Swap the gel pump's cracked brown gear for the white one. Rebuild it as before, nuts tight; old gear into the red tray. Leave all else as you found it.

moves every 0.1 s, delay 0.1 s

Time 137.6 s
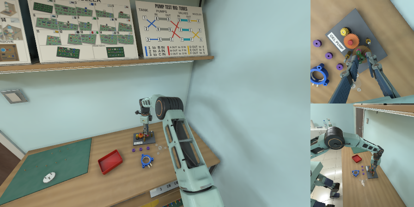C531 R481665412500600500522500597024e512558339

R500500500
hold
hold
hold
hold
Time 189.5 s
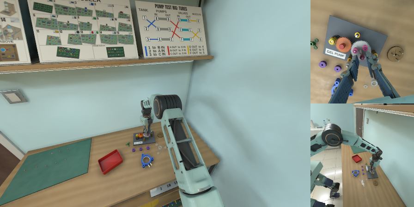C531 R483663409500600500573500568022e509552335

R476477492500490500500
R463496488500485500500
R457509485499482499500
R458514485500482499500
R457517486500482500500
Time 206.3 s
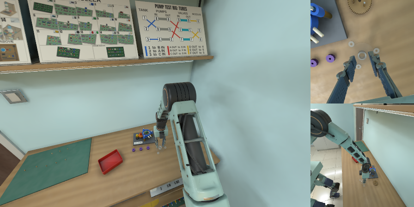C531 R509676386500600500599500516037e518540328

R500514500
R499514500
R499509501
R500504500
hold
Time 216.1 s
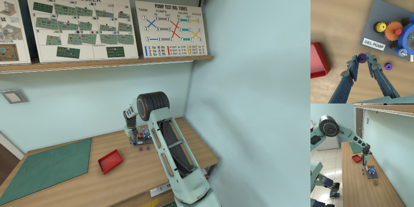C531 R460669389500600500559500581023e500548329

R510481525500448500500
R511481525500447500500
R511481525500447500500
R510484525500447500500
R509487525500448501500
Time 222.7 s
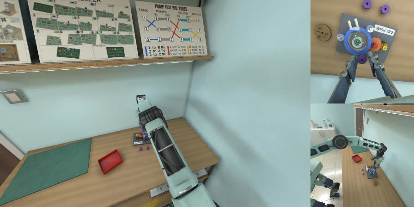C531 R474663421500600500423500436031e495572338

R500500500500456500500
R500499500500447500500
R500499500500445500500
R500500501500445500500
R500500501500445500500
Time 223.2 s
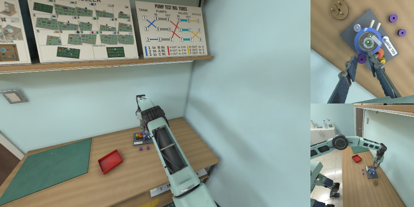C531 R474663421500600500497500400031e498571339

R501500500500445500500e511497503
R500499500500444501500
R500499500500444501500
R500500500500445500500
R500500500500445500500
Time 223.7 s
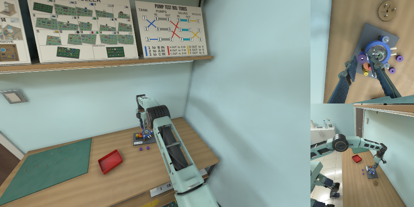C531 R474662421500600500585500447031e502570341

R500500500500445500500
R501500500500445500500
R500500500500444500500
R500500500500444500500
R500500500500445500500
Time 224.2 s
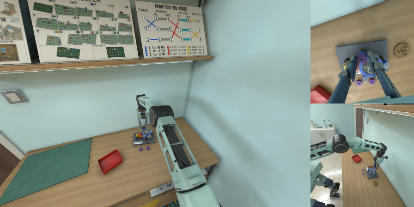C531 R474662421500600500589500546031e506570342

R500500500500444500500
R500500500500445500500
R500500500500444500500
R500500500500444500500
R500501500500444500500
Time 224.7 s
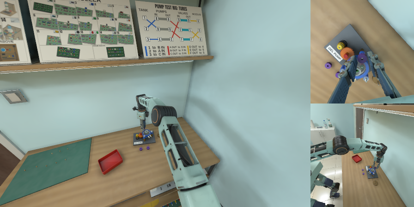C531 R474662421500600500504500600031e509572343

R500501500500445500500
R500500500500444500500
R500500500500445500500
R501500500500448500500
R500500500500454500500
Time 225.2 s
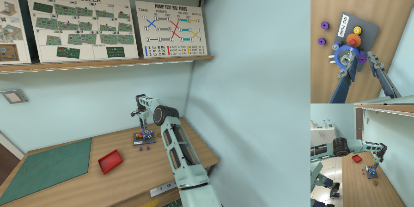C531 R474662421500600500416500555031e512573344

R499500500500464500500
R500500500500476500500
R501500500500488500500
R500500500
hold
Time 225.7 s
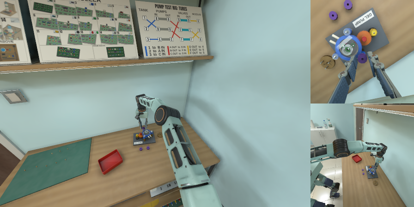C531 R474662421500600500400500510031e512574345

hold
R500500500500500500469
hold
hold
hold
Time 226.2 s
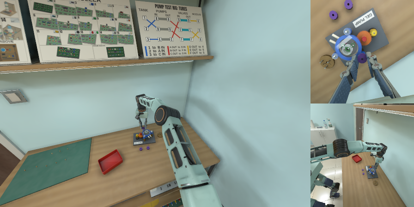C531 R474662421500600500400500510024e512574345

hold
hold
R500500500500504500500
R500500500500523500500
R500501500500544500500
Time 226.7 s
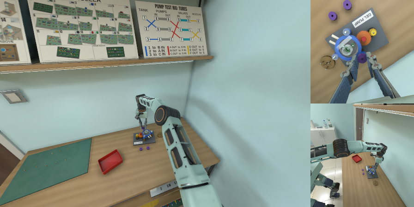C531 R474662421500600500403500524023e512574344

R500501500500553500500
R500501500500555500500
R500501500500556499500
R500501500500556499500
R500502500500555500500
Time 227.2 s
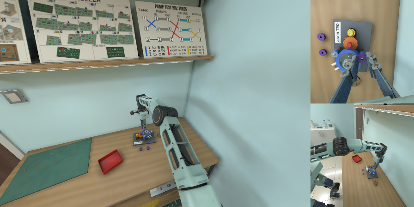C531 R474662421500600500471500596023e509572343

R500502500500555500500
R500502500500555499500
R500502500500555499500
R500502500500555500500
R500502500500557500500
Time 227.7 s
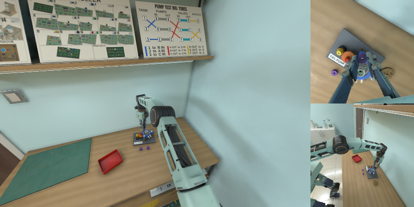C531 R474662421500600500567500574023e506571342

R500502500500556500500
R500502500500556500500
R500502500500556500500
R500502500500555500500
R500502500500556500500
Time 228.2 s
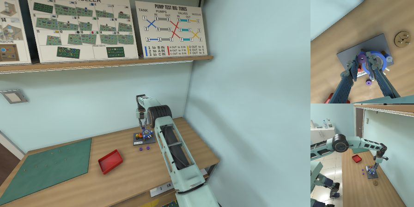C531 R474662421500600500598500479023e502570341

R500502500500556500500
R500502500500555500500
R500502500500556500500
R500502500500556500500
R500502500500555500500e496501499
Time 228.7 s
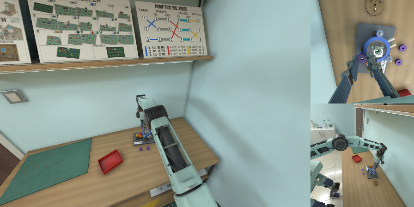C531 R474662421500600500531500405023e499570339

R500502499500555500500
R500502499500554500500
R500502499500553500500
R500502499500547500500
R500502499499536500500
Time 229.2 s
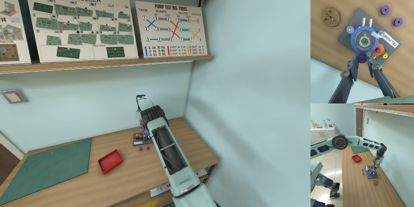C531 R474663421500600500439500421023e496571338

R500502499499524500510
R500502499500512500508
hold
hold
R500499500499496500500
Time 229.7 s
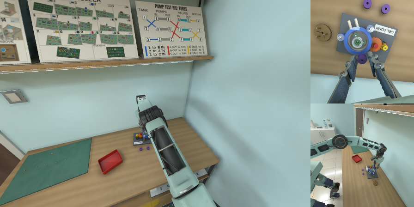C531 R474663421500600500423500437031e495571338

R500500500499477500500
R500500500500456500500
R500499500500446500500
R500499500500444500500
R500500501500444500500
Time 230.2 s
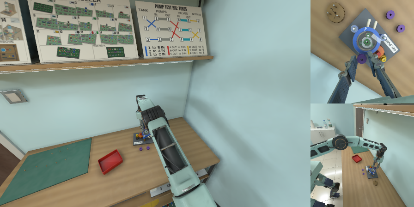C531 R474663421500600500487500401031e497571339

R500500500500445500500
R500499500500445500500
R500499500500445500500
R500500500500444500500
R500501500499444500500
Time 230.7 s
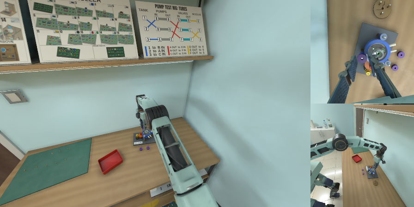C531 R474663421500600500579500438031e501570340

R500500500499444500500
R501500500500444500500
R500500500500444501500
R500500500500444500500
R500501500500445500500
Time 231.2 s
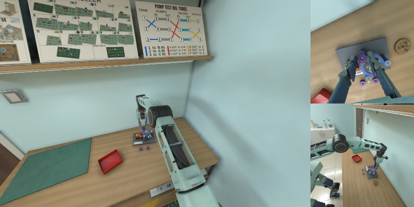C531 R474663421500600500593500537031e505570341

R499500500500444500500
R501500500500444500500
R500500500499445500500
R500499500500444500500
R500500500500444500500
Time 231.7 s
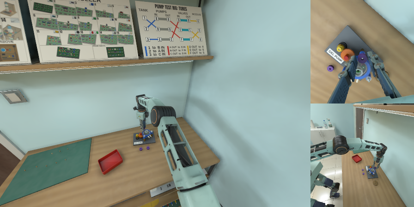C531 R474663421500600500515500599031e508571343

R500500500500444500500
R500501500500444500500
R500500500500444500500
R500500500500445500500
R500500501500448500500
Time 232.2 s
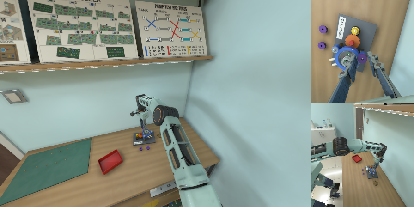C531 R474662421500600500422500563031e511572344

R500500500500453500500
R500500500500464500500
R500500500500477500500
R500500500500488500500
R500500500
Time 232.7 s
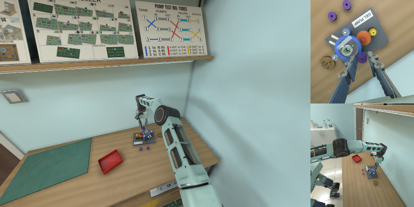C531 R474663421500600500401500510031e512573344

hold
hold
R500500500500500500469
hold
hold
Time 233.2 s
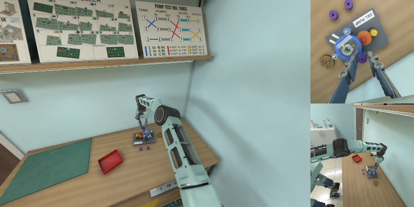C531 R474662421500600500400500510024e512573344

hold
hold
hold
R500500500500504500500
R500500500500524500500
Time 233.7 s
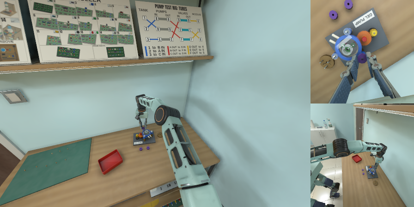C531 R474663421500600500401500512023e512573344

R500501500500544500500
R500501500500553500500
R500501500500555500500
R500501500500556500500
R500501500500555500500
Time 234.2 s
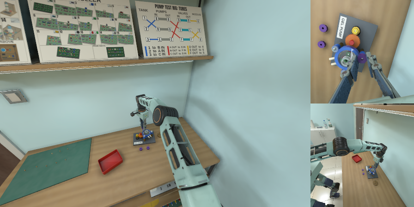C531 R474663421500600500451500587023e509572343

R500501500500556500500
R500502500500556500500e497499499
R500502500500555500500
R500502500500556500500
R500502500500555500500
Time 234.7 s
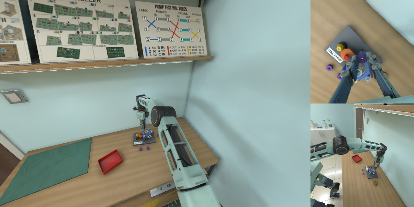C531 R474663421500600500551500586023e507571343

R500502500500556500500
R500502500500556500500
R500502500500556500500
R500502500500555500500
R500502500500556500500
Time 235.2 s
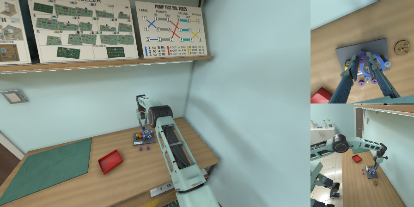C531 R474663421500600500600500500023e503570341

R500502500500556500500
R500502500500556500500
R500502500500555500500
R500502500500555500500
R500502500500556500500
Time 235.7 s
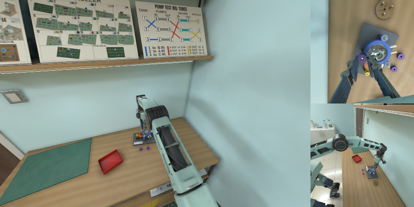C531 R474663421500600500550500414023e500571340

R500502499500556500500
R500502499500555500500
R500502499500555500500
R500502499500552500500
R500502499500547500500
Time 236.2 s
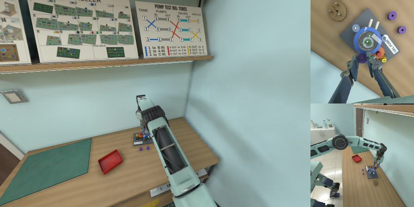C531 R474663421500600500452500412023e496571339

R500502499500535500500
R500502499499524500510
R500502499499513500508
R500501500500504500500
hold
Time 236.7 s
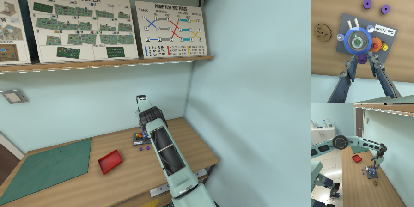C531 R474663421500600500422500437031e495572338

R499499500500496500500
R499500500500476500500
R500500500500456500500
R501500500500447500500
R501500500500445500500
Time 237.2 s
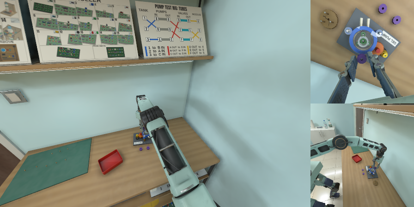C531 R474663421500600500466500406031e497571339

R500500500500444500500
R499499500500444500500
R500499500500445500500
R500499500500445500500
R500500500500444500500
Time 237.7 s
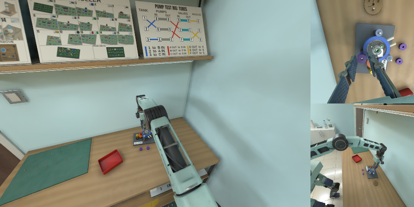C531 R474663421500600500564500423031e500570340

R500500501500444500500
R500500500499444500500
R501500500499444500500
R501500500500444500500
R500500500500445500500
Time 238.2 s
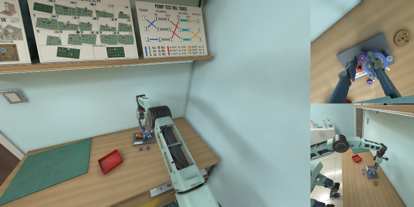C531 R474663421500600500599500517031e503571341

R500500500500444500500
R500501500500445500500
R500500500500445500500
R500500500500445500500
R500500500500444500500
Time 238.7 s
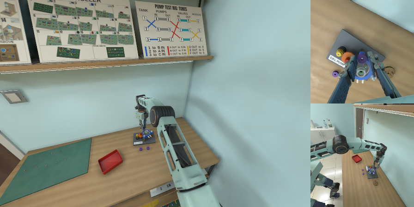C531 R474663421500600500535500594031e507571342

R500500500499444500500
R500500500499444500500
R500501500500445500500
R500500500500445500500
R500499500500446500500
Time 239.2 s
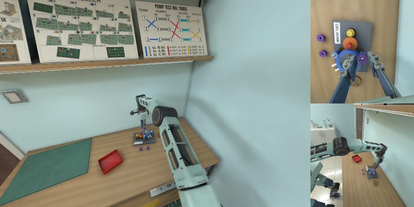C531 R474663421500600500437500578031e510573344

R500500500500448500500
R500500500500454501500e509503503
R500500500500464501500
R500501500500476500500
R500500500500488500500
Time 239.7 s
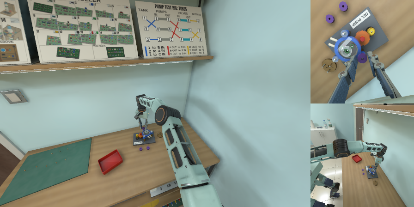C531 R474663421500600500401500513031e513574345

R500500500500496500500
hold
hold
R500500500500501500469
hold
hold
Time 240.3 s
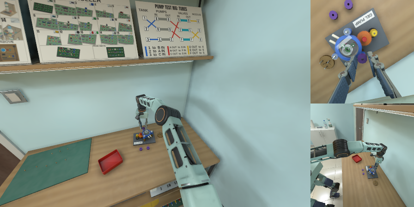C531 R474663421500600500401500510026e513574345

hold
hold
hold
R500500500500504500500
R500500500500523500500
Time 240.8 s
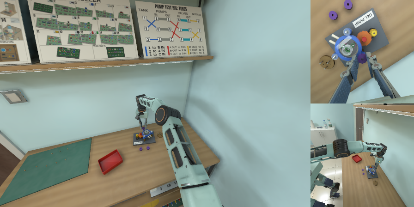C531 R474663421500600500401500511023e513574345

R500501500500544500500
R500501500500553500500
R500501500500555499500
R500501500500555499500
R500501500500556500500
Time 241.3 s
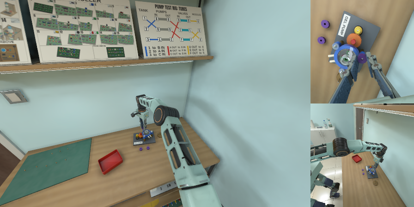C531 R474663421500600500442500581023e510572344

R500502500500556500500
R500502500500556500500
R500502500500556500500
R500502500500556500500
R500502500500556500500
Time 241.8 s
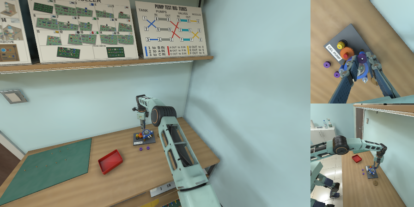C531 R474663421500600500542500591023e507571343

R500502500499555500500
R500502499499556500500
R500502499500556500500
R500502499500555500500
R500502499499555500500
